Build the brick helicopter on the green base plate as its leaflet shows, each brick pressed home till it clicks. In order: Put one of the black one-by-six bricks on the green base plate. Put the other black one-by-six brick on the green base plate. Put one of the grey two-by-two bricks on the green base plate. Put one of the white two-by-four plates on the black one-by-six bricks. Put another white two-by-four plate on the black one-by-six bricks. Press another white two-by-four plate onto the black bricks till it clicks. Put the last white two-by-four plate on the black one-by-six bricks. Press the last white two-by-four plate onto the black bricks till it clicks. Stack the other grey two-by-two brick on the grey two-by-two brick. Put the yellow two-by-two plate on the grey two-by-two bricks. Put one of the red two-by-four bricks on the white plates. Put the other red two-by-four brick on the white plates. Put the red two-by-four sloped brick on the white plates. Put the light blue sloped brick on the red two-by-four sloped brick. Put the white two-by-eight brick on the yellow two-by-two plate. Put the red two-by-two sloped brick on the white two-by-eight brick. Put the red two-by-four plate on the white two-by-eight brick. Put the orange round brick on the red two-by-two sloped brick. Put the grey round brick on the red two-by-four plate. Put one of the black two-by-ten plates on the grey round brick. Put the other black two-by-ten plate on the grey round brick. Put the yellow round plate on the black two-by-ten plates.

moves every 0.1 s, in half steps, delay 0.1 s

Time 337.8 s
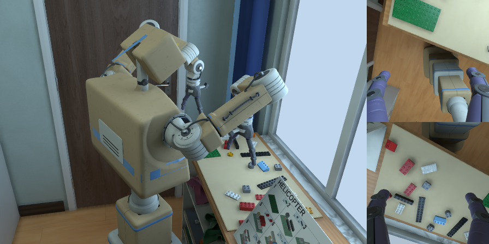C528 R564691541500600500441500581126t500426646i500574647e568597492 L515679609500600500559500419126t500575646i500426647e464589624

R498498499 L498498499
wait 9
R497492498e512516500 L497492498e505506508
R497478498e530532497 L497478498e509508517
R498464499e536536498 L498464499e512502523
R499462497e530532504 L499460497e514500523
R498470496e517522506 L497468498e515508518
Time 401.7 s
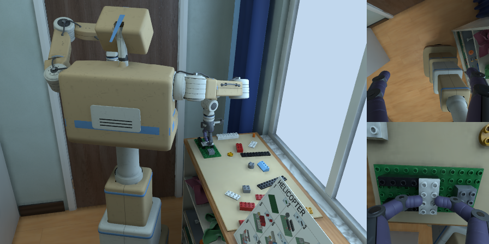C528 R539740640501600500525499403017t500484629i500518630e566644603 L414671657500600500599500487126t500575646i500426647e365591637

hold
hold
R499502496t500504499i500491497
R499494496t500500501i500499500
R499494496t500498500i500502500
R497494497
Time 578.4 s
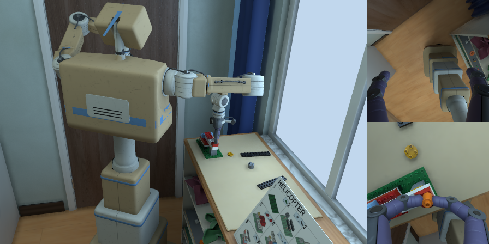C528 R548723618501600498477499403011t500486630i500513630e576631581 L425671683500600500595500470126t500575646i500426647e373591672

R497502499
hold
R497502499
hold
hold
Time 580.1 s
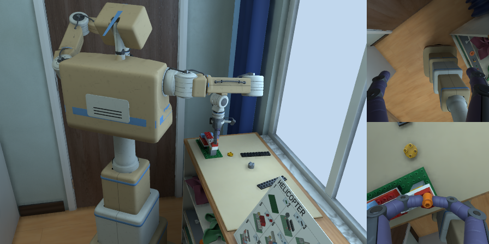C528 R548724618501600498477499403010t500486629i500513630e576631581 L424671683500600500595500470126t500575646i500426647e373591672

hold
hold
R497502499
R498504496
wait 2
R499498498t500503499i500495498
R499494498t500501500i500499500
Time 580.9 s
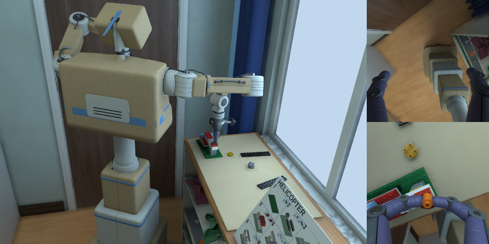C528 R548724618501600499477499403010t500486629i500513629e576632581 L424671683500600500595500470126t500575646i500426647e373591672

Rt500498500i500502500
R497494497t500496500i500504500
Rt500494500i500506500
Rt500494500i500506500
R497494499t500497500i500504500
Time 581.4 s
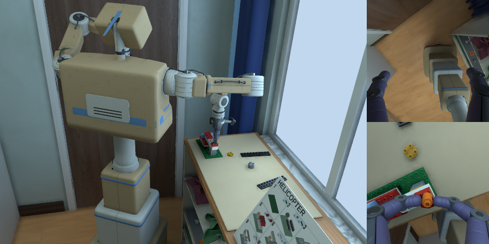C528 R548724617501600498476499403018t500482629i500517630e576631581 L425671683500600500595500470126t500575646i500426647e373591672

R497490499
R497478499
R500466496500504500500e502474499
R517464489500524500500e505472481
R537474480500548500500e507482460
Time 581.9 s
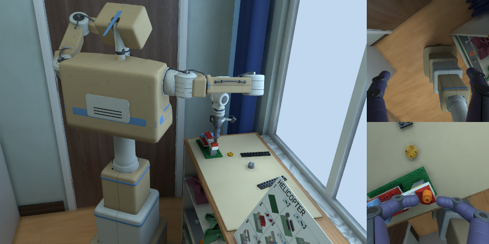C528 R548720617501600499476499403025t500479629i500520630e576629580 L425671683500600500595500470126t500575646i500426647e373591672

R553502471500568500500
R563524465500582500500
R566534466502584499500
R566534466502586499500
R565534464502586499500
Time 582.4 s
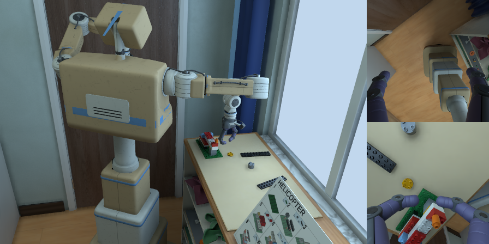C528 R563722611500600499424499435025t500479629i500520630e578629566 L425671683500600500595500470126t500575646i500426647e373591672

R567536463501586497500
R565534464501582497500
R562532467501578497500
R555526471502570499500
R548524474501562497500
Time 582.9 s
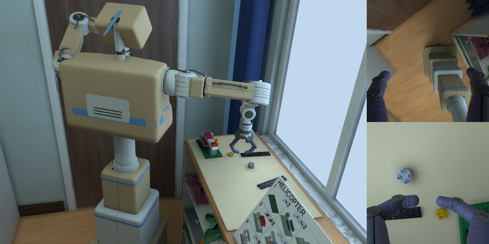C528 R581732602499600499400499507025t500479629i500520630e577631558 L425671683500600500595500470126t500575646i500426647e373591672

R536518478501550497500
R528514484501540497500
R519508488500526500500
R512504493500516500500
hold
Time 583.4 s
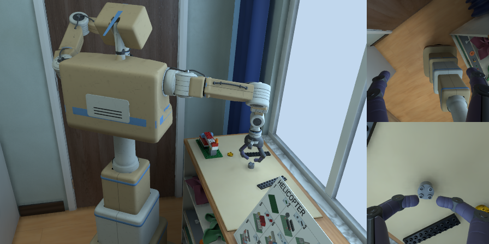C528 R591738597500600500412500548025t500479629i500520630e577632558 L425671683500600500595500470126t500575646i500426647e373591672

hold
hold
hold
R497496497
R498496496500502500500
R498496496
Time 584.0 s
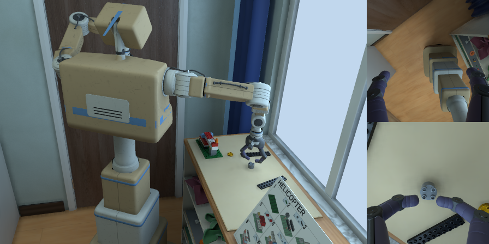C528 R592738597500600500414500551025t500479629i500520630e577632558 L425671683500600500595500470126t500575646i500426647e373591672

hold
hold
R496504500
R496512500
R496516500502498499500
R496514500
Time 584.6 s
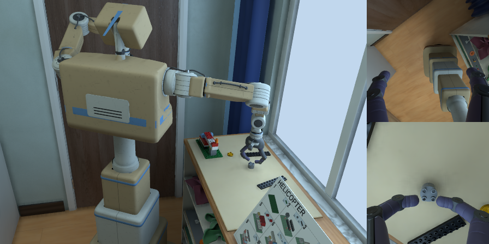C528 R592739597500600500414500551025t500479629i500520630e577633558 L425671683500600500595500470126t500575646i500426647e373591672

R496508500
R497504499
R497500499
hold
hold
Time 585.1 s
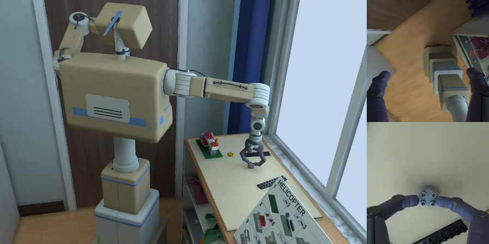C528 R591742597500600501414500551025t500479629i500520630e577634559 L425671683500600500595500470126t500575646i500426647e373591672

Rt500506501i500496501
hold
Ri500495500
Rt500503500i500495500
R497498499t500499499i500497498
Rt500503497i500491495
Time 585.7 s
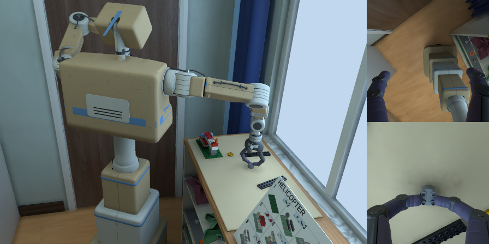C528 R591742597500600501414499551017t500484631i500517632e577634559 L425671683500600500595500470126t500575646i500426647e373591672

Rt500507495i500486492
Rt500509495i500485492
R497488499t500510495
R497472499
R488450507500496500500t500510494i500485492
